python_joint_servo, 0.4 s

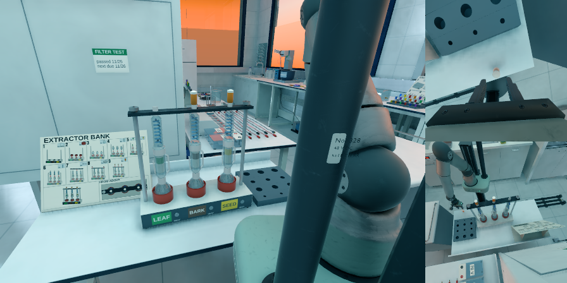R joints -8 33 -24 137 48 17 -60, 367 -82 117, 0 0 -100, 0 -100 0, 44. Torso joints 568. Base. Camera -281 272 569, 93 0 -36, 0 -100 1
arm.servo_j([-0.138, 0.581, -0.420, 2.398, 0.844, 0.305, -1.043])
arm.gripper.move(0.044)
torso.move(0.568)
base.move(0.000, 0.000, 0.000)

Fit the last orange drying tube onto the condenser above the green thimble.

arm.servo_j([-0.042, 0.631, -0.315, 2.390, 0.906, 0.235, -1.109])
